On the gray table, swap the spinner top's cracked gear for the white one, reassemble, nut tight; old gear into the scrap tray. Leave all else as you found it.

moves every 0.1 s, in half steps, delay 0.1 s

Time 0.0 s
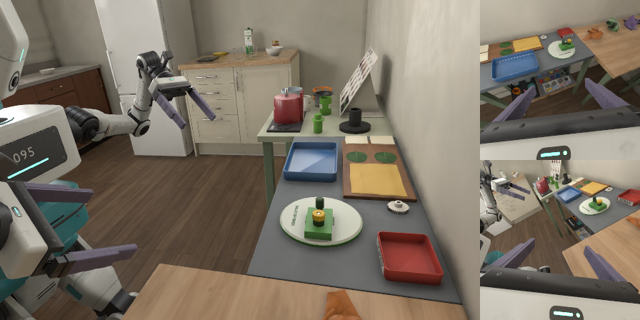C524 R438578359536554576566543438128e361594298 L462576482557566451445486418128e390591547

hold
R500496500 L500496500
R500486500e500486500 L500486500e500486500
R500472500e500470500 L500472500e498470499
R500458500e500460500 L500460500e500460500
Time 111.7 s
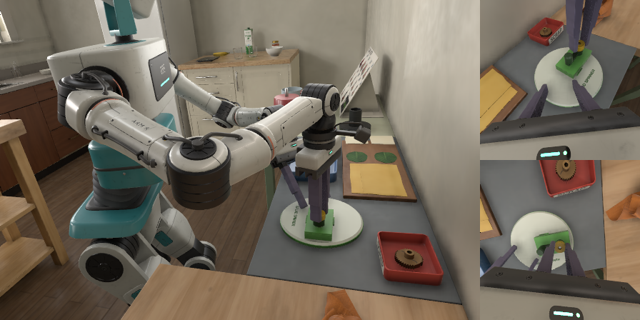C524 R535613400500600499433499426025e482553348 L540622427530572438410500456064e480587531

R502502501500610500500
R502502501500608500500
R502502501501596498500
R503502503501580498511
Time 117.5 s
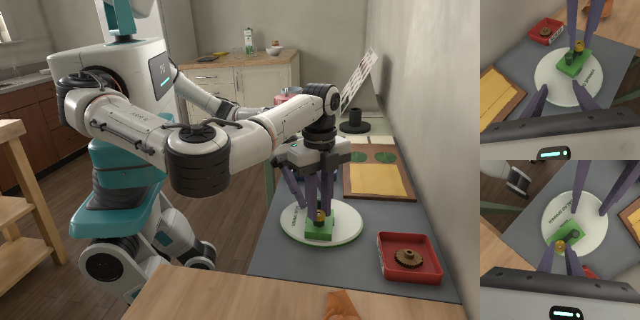C524 R535613400500600499592501539025e483548347 L540622427530572438410500456064e480587531

R503504503501610498500
R503504503501610498500e500502500
R503504503501610498500
R503504503501610498500
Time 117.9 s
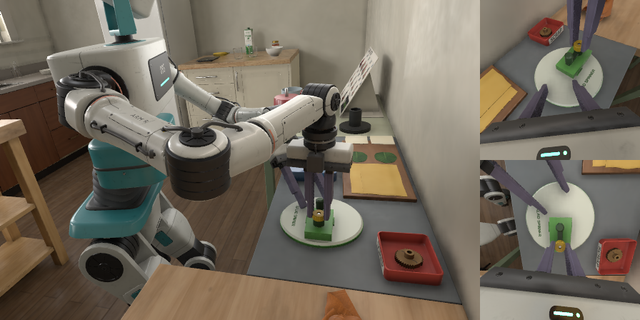C524 R535613400499600499586500449025e483549347 L540622427530572438410500456064e480587531

R503504503500610497500
R503504503500610497500
R504504501498608499500
R504504501498608499500
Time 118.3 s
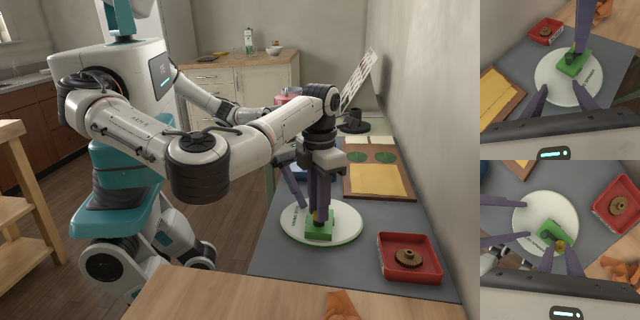C524 R535613400499600500520500402025e482551347 L540622427530572438410500456064e480587531

R504504501498610499500
R504504501498610499500
R504504501498610499500
R504504501498610499500
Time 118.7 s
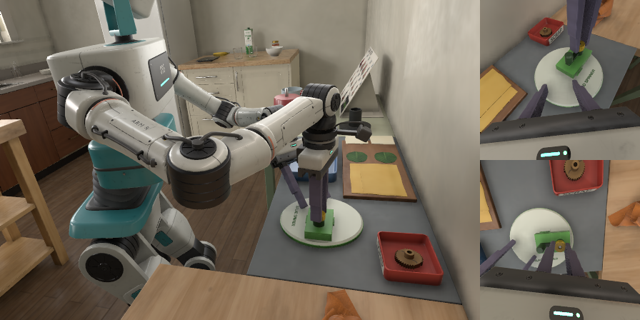C524 R535613400499600500441499419025e482553348 L540622427531572438410500456064e480587531

R503504500498610499500
R503504500498610499500
R503504500498606499500
R503504500500596500500
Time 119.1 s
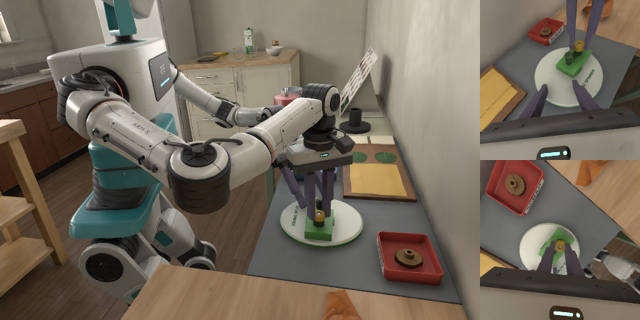C524 R535613400500600500401500490025e482556348 L540622427531572438410500456064e480587531

R503502500500580500511e500500500
R503502500500546500500
R503502500500516500500
hold
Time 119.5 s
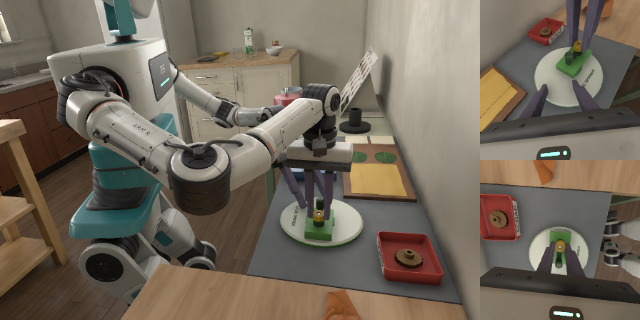C524 R535613400500600499407500537025e482556349 L540622427530572438410500456064e480587531

hold
hold
R501502498500494500500
R501504498500470500500
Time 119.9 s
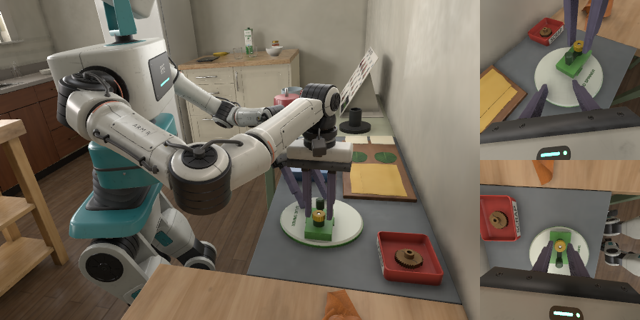C524 R535613400500600499407500537036e482556349 L540622427530572438410500456064e480587531

R501502498500440500500
R501502498502414501500
R503502500502398501500
R503502500500392500500
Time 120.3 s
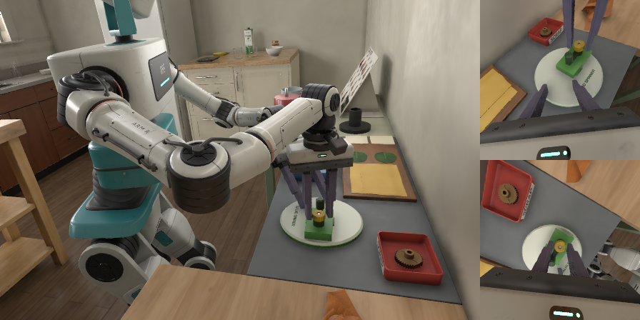C524 R535613400500600500401500486036e482555348 L540622427530572438410500456064e480587531

R503502500500392500500
R501502498502392501500
R501504498500392503500
R501502498500392500500
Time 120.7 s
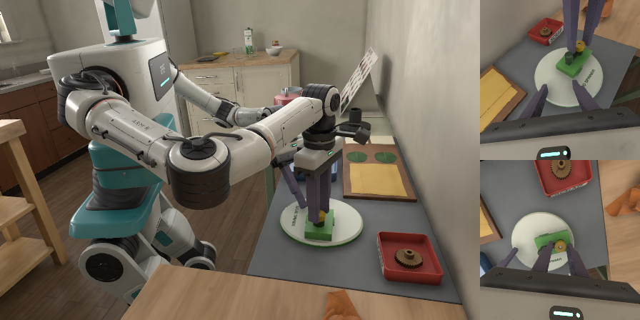C524 R535613400500600500444499417036e482553348 L540622427530572438410500456064e480587531

R503500500500390500500
R503502500500390500500
R503504500502392501500
R501502498502392501500
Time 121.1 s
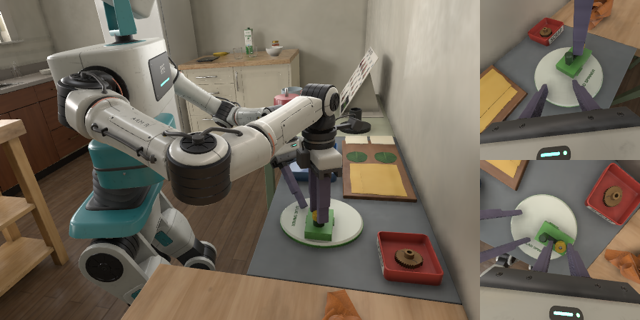C524 R535613400500600499524499403036e483552347 L540622427530572438410500456064e480587531

R501502498502392501500
R503502500500390500500
R503502500500390500500
R500502500500392503500
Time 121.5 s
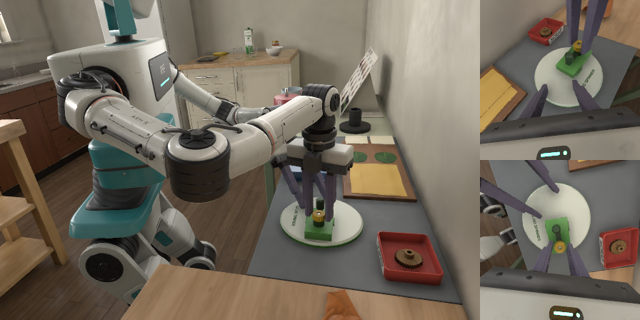C524 R535613400500600500582500443036e483550347 L540622427531572438410500456064e480587531

R501502498500392503500
R503502500500390500500
R503502500500392500500
R501502498502392501500
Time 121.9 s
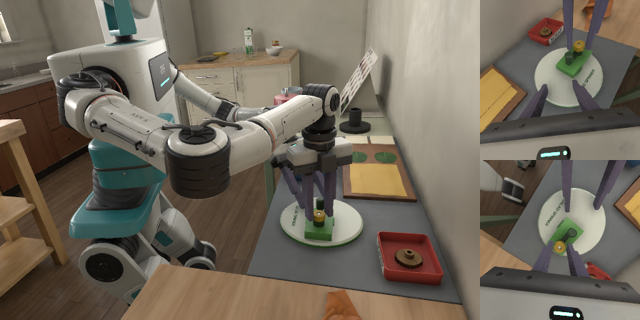C524 R535613400500600499597500523036e483549347 L540622427530572438410500456064e480587531

R503502500502390501500
R503502500500390500500
R503502500499392502500
R501502498499392502500
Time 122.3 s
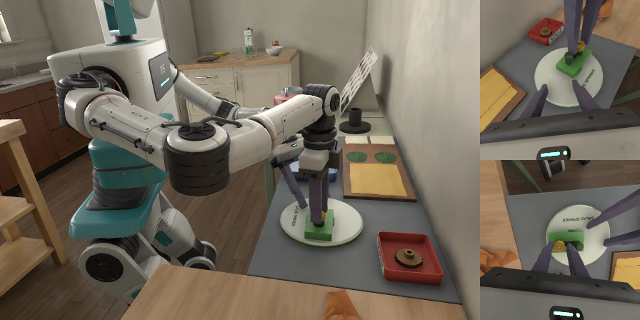C524 R535613400500600500539500592036e483548347 L540622427530572438410500456064e480587531

R500502500502394501500
R500502500502406501500
R501502498500426500500
R503502500500458500500
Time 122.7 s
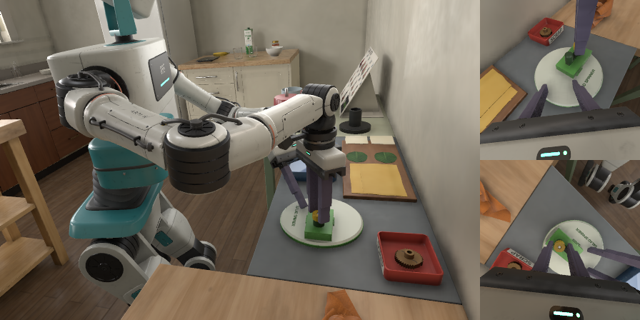C524 R535613400500600500466500594036e483547346 L540622427530572438410500456064e480587531

hold
hold
R501502498499500502464
hold
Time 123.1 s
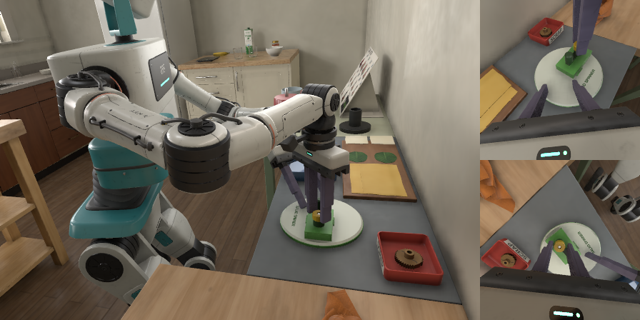C524 R535613400500600500455500589036e483546346 L540622427531572438410500456064e480587531

hold
hold
hold
R502502501
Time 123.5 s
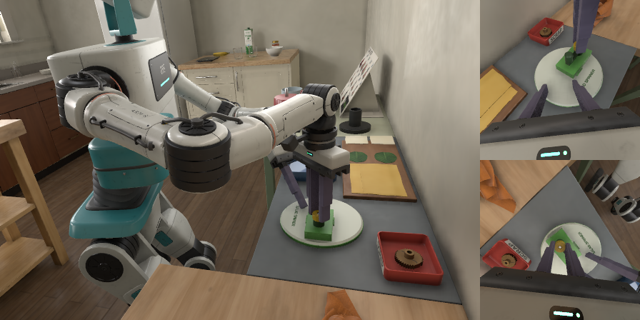C524 R535613400500600499455501589025e483546347 L540622427530572438410500456064e480587531

hold
hold
R502502501500522500500e498492496
R502502501501546498500
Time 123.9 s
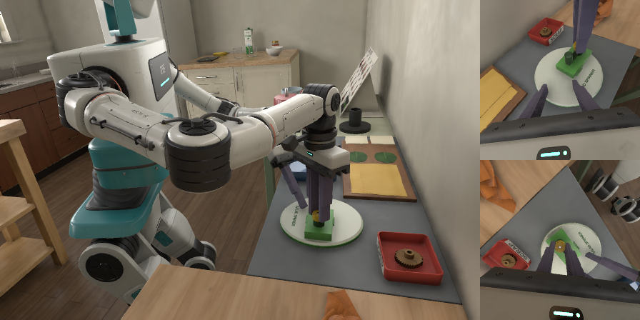C524 R535613400500600499455501589025e483546347 L540622427530572438410500456064e480587531

R502502501501572498500
R502502501500592500500
R502502501500600500500
R502502501500602500500
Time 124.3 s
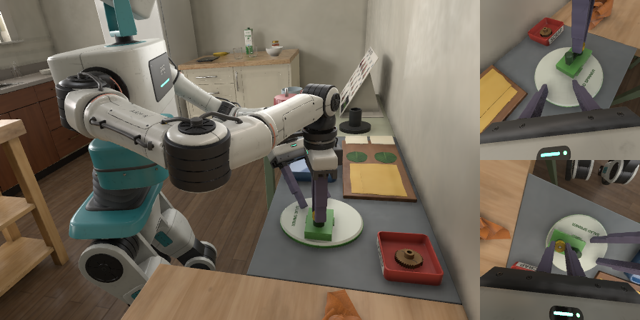C524 R535613400500600499514501599025e483546346 L540622427531572438410500456064e480587531

R502502501500602500500
R502502501500602500500
R502502501500602500500
R502502501500602500500
